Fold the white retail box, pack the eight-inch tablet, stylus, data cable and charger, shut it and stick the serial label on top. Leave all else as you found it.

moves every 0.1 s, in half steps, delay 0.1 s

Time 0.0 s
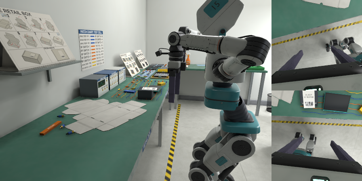C516 R588558615500600500536500593128e640503668 L546570468500600500536500593128e602513419

hold
B496500504
B487500516
B475499531
R502498496 L504498496 B463498545
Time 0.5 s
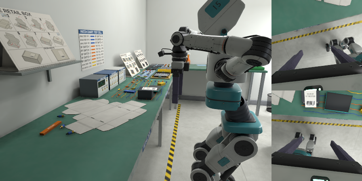C516 R589558612500600500533500594128e640503667 L552570464501600500533500594128e606513417

B453498556
B446497565
L502500498 B443497570
B442496571
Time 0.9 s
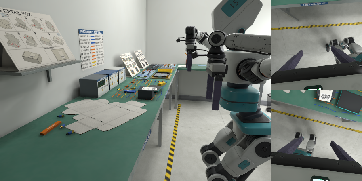C516 R598558595500600500516500599128e638503659 L588570442501600500516500599128e645513407

B444496568
B449497562
B457498553
B467498541
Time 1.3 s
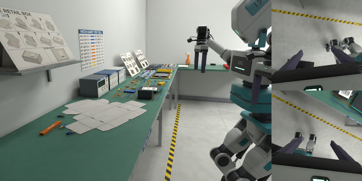C516 R611557578500600500496500600128e637503648 L632570426500600500496500600128e697513403

B479499527
L496500502 B492500512
R498502502 L494502502 B504500506
B514500512
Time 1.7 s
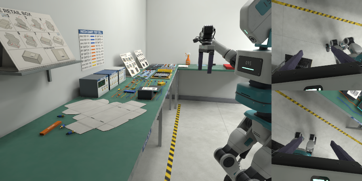C516 R616558573500600500488500599128e636503644 L646570423500600500489500599128e718513405

B524501524
R498500498 L500500498 B534501535
B543502544
B550502551
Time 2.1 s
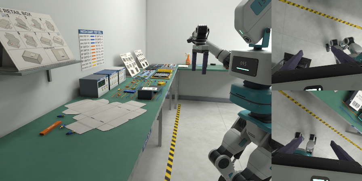C516 R602557564500600500481500598128e621503639 L644570417500600500481500598128e717513405

R498500498 L500500498 B556503557
B561504562
B565504566
L500502500 B567504568
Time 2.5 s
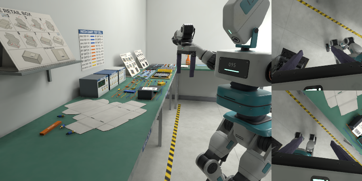C516 R569558537500600500461500592128e569503611 L641570402500600500462500592128e715513405

B567504568
B565504566
B562504563
B557504558
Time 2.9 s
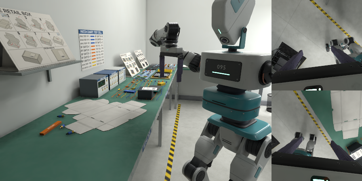C516 R543558505500600500443500582128e528503577 L640570387500600500444500583128e713513405

B550503551
B543502544
B534501535
B525500525
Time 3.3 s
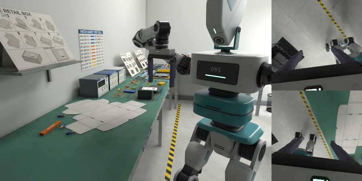C516 R529558480500600500433500574128e505503550 L642570376500600501433500574128e711513404

B515500515
R502500504 L500498502 B505500505
B500500493
L500500500 B499500482
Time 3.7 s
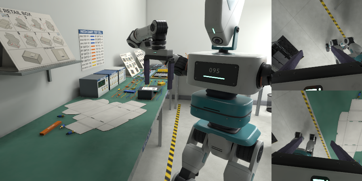C516 R527558475500600500431500572128e501503544 L642570374500600501431500573128e711513404

R498500500 B500500472
R498500500 B500500463
L498500502 B501500453
L498498502 B501500445
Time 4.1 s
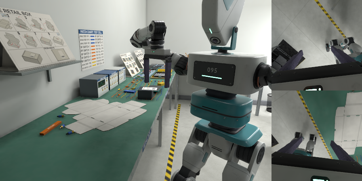C516 R526558484500600500438500578128e505504553 L631570373500600500438500579128e703513397

L498500500 B500500438
R500500502 B500500432
L500500500 B500500426
B500500423
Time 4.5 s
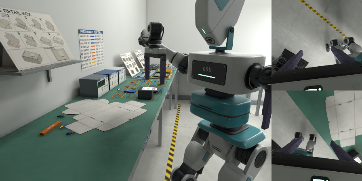C516 R525558503500600500454500589128e518504573 L606570373500600500455500589128e683513382

B500500422
B500500421
B500500422
B500500425
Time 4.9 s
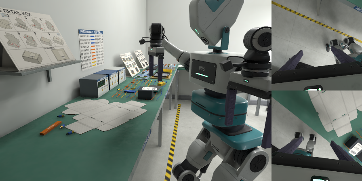C516 R530558524500600500477500597128e539504595 L577570379501600500477500597128e654513370

B500500429
B500500434
B500500440
B500500448
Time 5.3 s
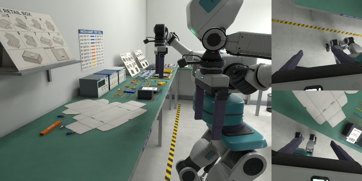C516 R537558543500600500498500600128e563504610 L553570390501600500498500600128e626513365

B500500457
B500500466
R498500498 L502500500 B500500476
B500500487
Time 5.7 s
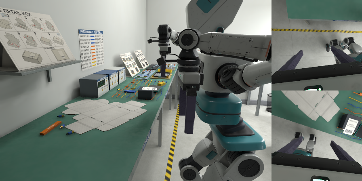C516 R544558553500600500511500599128e581504617 L540570400501600500511500599128e606513366

L502500498
hold
hold
hold
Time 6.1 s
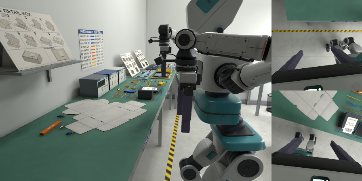C516 R544558553500600500512500599128e581504617 L540570400500600500512500599128e606513366

hold
R500510500e500510500 L500510500e500510500
R500526500e500526500 L500526500e500526500
R500540500e500538500 L500540500e500538500
R500544500e500542500 L500544500e500542500
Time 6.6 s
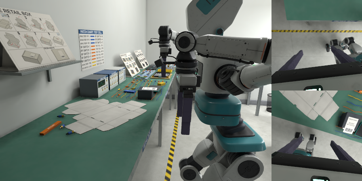C516 R544562553500600500512500599128e581508617 L540574400500600500512500599128e606518366

R500540500e500542500 L500540500e500542500
R500530500e500534500 L500530500e500536500
R500514500e500518500 L500514500
hold
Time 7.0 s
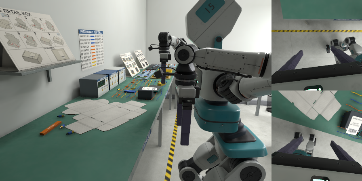C516 R544569553500600500512500599128e581515617 L540581400500600500512500599128e606525366

hold
hold
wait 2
L498500500
L494502502504500500500
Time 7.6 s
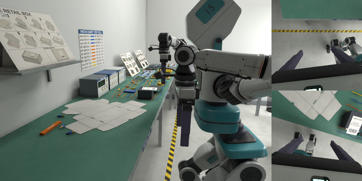C516 R544569553500600500512500599128e581515617 L540582400500600500512500599128e606525366

L486504505508498503500
L477506506510498505500e489524491
L469508508512498505500e483534487
L463510511516498505500e479540486
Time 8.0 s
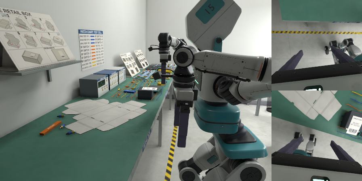C516 R544569553500600500512500599128e581515617 L537582401498600505511495599128e604528364

L455510516519498508500e475546486
L448512520521498508500e469550487
L442514523521500508500e459552491
L435516529523500508500e456556493
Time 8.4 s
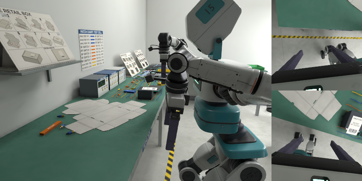C516 R544569553500600500512500599128e581515617 L526585404493598521511480597128e596541361

L429516536525500508500e446558498
L424518544526500506500
L420518552524502506500
L417518562524502506500e424554518
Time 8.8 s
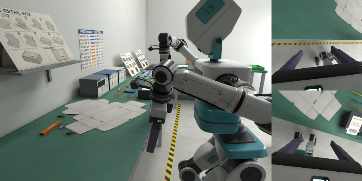C516 R544569553500600500512500599128e581515617 L512588411489592537512464593128e586551361

L416516572522504506500e424544526
L415514583518506505500e413536537
L416514594516508503500e408532547
L419510604514510505500e409524555
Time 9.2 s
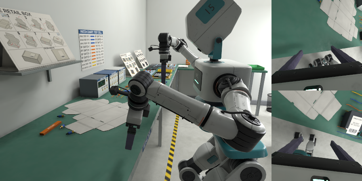C516 R544569553500600500512500599128e581515617 L494592427488585552517451585128e568562367

L425508612510510505500e413518563
L430504619506512506500e412502571
L438502623502514506500e418492578
L446498626497514508500e423484584
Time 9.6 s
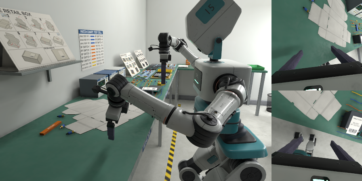C516 R544569553500600500512500599128e581515617 L475594454491580559527445579128e542565385

L454498625493514509500e431476589
L462496619489514511500e438472593
L469494614485514513500e448464594
L473492608483512517500e459458591
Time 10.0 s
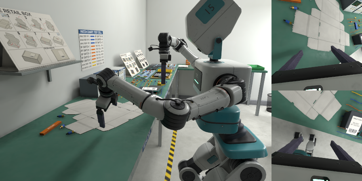C516 R544569553500600500512500599128e581515617 L466594477493583556538450578128e531561401

Re502498500 L478488601482512519500e469458590
L483486593482512519500e479458585
L483484583482510519500e485458583
L486480573482508519500e492458578
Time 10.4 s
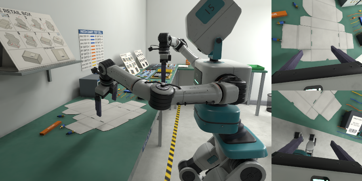C516 R544569553500600500512500599128e581515617 L461591500489589545550466580128e523551421

L489480565482508519500e500460570
L489480557484508519500e505464561
L490480547486506519500
L493480540489504517500
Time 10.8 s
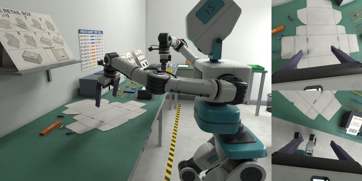C516 R544569553500600500512500599128e581515617 L458587514479592534559484579128e522543437

L495482534491504513500
L496484526493504511500
L497488518493502507500
L497494510496500506500
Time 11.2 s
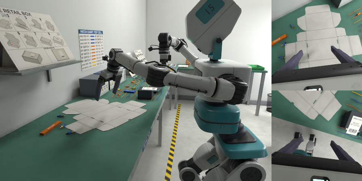C516 R544569553500600500512500599128e581515617 L456583522470591527563498578128e523538448

L500498506
hold
hold
R496502502500502500460 L500504500500500500482
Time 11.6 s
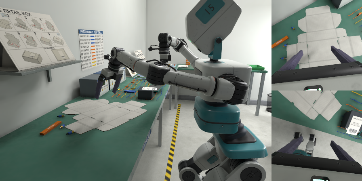C516 R544569553500600500512500599128e581515617 L456582523468591525563500578128e523537448

R475514508500506500460 L500530500
R451528514500512500460 L500560500
R432540519500516500500 L498580500
R424544522500520500500 L500584498502502498500e491534485
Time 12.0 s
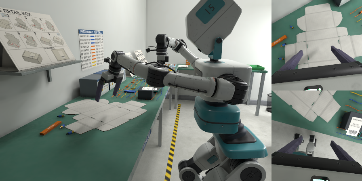C516 R539572554500600500516500599128e579517617 L456589523468591525563501578128e523541447

R420546524500520502460 L500570500
R418546524500520502460e469512487 L500550500
R418548524502520502460 L502526500
R418546526502522502460 L500508500
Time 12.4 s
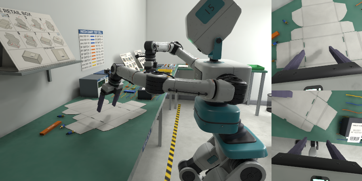C516 R522582559501600499531500595088e572521614 L456604523469591526563499578110e522547445

R420546526500522502460
R418546524500520502460
R418548524500520502460
R418548524502520504460e460516469
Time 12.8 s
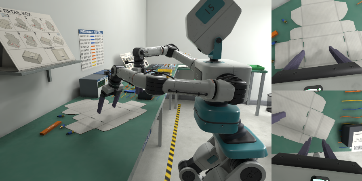C516 R504592564501600500545500589048e563525610 L456605523469591526563499578110e521548444

R420546524502520504466
R424542522500520502500
R438536517500516502500
R455524512500512502500
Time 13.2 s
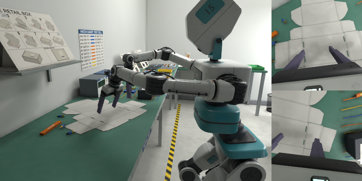C516 R487603569501600500559499581000e554530602 L456605523469591526563499578110e522548444

R475510506
R490504501
hold
hold
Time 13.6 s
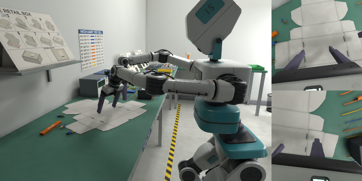C516 R481606571501600500563500578000e550533598 L456605523469591526563499578110e522548444

R500512500 L500514500
R502528500 L500530500
R502538502 L500538502
R500536502500502500500 L500534502
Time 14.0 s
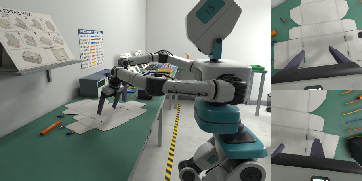C516 R481609570500600500563500578000e550534599 L456608523469591526563499578110e521549444

R500528500 L500528502
R500522500 L500524500500502500500
R500516500 L500516500
R502512500 L502512498
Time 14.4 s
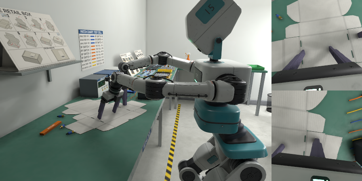C516 R481615571500600500563500577000e550537599 L456614523469591526564500577110e521552444

R510512501500498500500 L510514499498498498500
R518512499 L518514497496498494500
R528512498500496498500 L533514493495496490500
R535512495500494496500 L543514489493494489500
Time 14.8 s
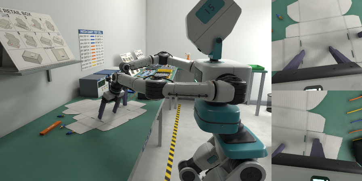C516 R482615570498600500563501578000e551537601 L457614523468591526563500577110e521552444

R537512495500494496500 L547514488491492487500
R535512493500492496500 L547514484491492485500
R533512491500490496500 L550514480491490485500
R531512486500488496500 L550514474491488485500
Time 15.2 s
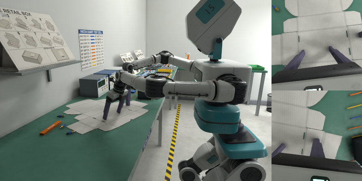C516 R487615569498600500559501581000e554536605 L465614521473594520559500580110e521550442

R530512482500486496500e506494504 L550514472489486483500
R528512480498484496500 L553516468489484481500
R526512478498482496500 L553514468491482481500
R524512476500482496500 L551514466491482481500
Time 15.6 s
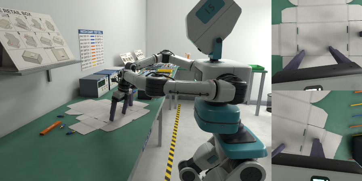C516 R492615566498600500549501587000e556534606 L476615516480597511550500586110e521548440

R520512474500482496500 L549516464491482483500
R516512471498482496500 L547516466493480483500
R512512471498482498500 L547514466493482483500
R510512473498484498500 L545514467493482481500
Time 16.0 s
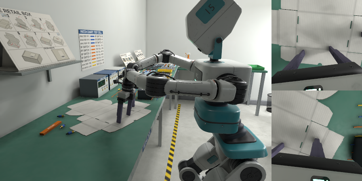C516 R495615563499600501539500592000e555534606 L484615510487599505540500592110e521548437

R510512473498484498500 L543514469495482484500
R508512475496484498500 L536514473497484486500
R508512475496488498500 L530514476497486486500
R506512478498492498500 L524514482499490488500
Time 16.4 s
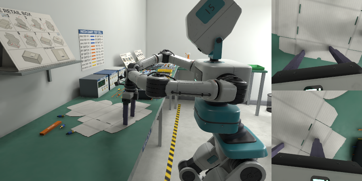C516 R496615559499600501528500596000e554534605 L491615505495600501530500596110e521547434

L517514487499492492500
R503512488498498498500
R503512490498498498500
hold
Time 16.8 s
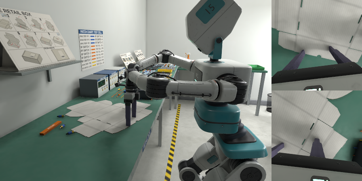C516 R497615557500600501525499597000e554534604 L494615503498600500525500597110e521548432

R503508490 L506510496500500496500
R505494492 L502496496
R508478499498504500500 L494480498502500500500
R512470521498512500500 L466468501507500509500
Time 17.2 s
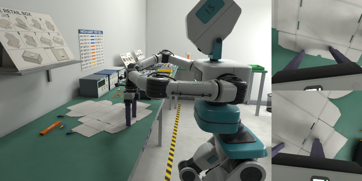C516 R497615556500600501524499597000e554534604 L494615503500600500525500597110e521548432

R523476536498518500500 L439470505511502515500
R530490549500524500500e541488537 L415480507512502521500
R533498559500530500500e545492540 L403488506514504525500
R535500561500532500500 L399490506516504525500
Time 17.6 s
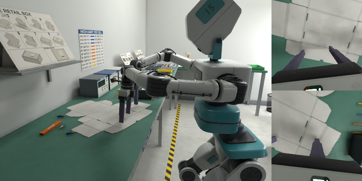C516 R502610564500600500536500593000e560532610 L482609503489599507527496596110e522546431

R535502559500530500500 L397492508516504527500
R530508549500524498500 L397492508516504527500
R521512536500518498500 L397492508518504528500
R513520519 L397492508518504528500
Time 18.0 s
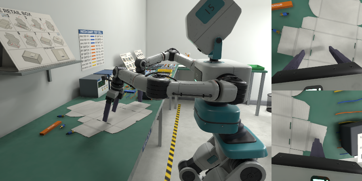C516 R509611576499600500556501583000e570533619 L460607505471594518531491595110e522548430

R505526508500504500500 L397492508516504529500
R502524502 L397490508516504529500
R500518500 L401494508516506527500
L417502505514504523500
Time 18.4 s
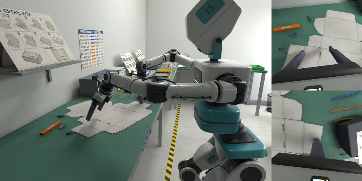C516 R510615579500600499560501580000e572535621 L438605506454584530536487592110e521552431

L439516507511502517500
L466528503505500510500
L488534503
L498528500
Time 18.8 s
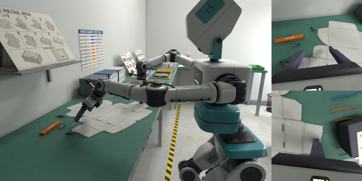C516 R510615579499600500560501580000e572535621 L424609506445575537540485590110e521558435

L500518500
L500510500
hold
hold
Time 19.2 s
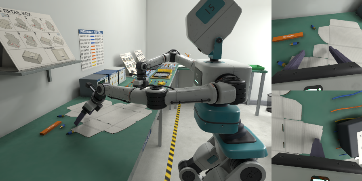C516 R510615579499600500560500580000e572535621 L424612506444574537540485590110e521559435

R500510498500498498500 L508504495
R500510498500496498500 L515504487500500498500
R500510498500494500500 L522506478496498494500
R500510500500492500500 L526506472495496492500
